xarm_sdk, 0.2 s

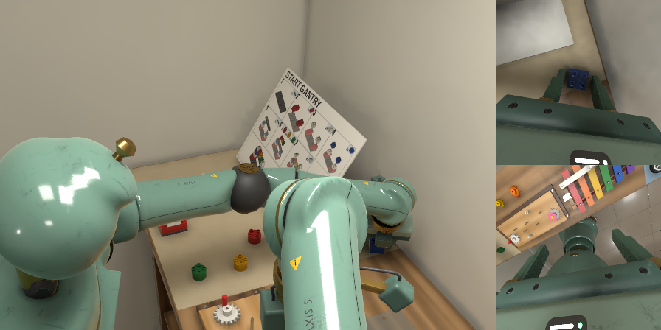R 403 -83 319, 0 0 -100, 0 -100 0, 110. L 700 444 24, 12 44 -89, 97 -25 0, 43. Base. Camera 304 -441 821, 9 84 -54, 99 -10 1
right.set_servo_cartesian([403.4, -83.4, 318.8, -180.0, 0.1, 0.0])
right.set_gripper_position(850)
left.set_servo_cartesian([700.5, 444.4, 23.6, 179.7, -27.0, 75.4])
left.set_gripper_position(335)
base.move(0.0, 0.0, 0.0)

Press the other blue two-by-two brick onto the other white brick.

right.set_servo_cartesian([403.3, -83.3, 318.7, -180.0, 0.1, 0.0])
left.set_servo_cartesian([699.9, 443.9, 23.6, 179.6, -27.1, 75.4])
left.set_gripper_position(25)
base.move(0.1, 0.0, 0.0)
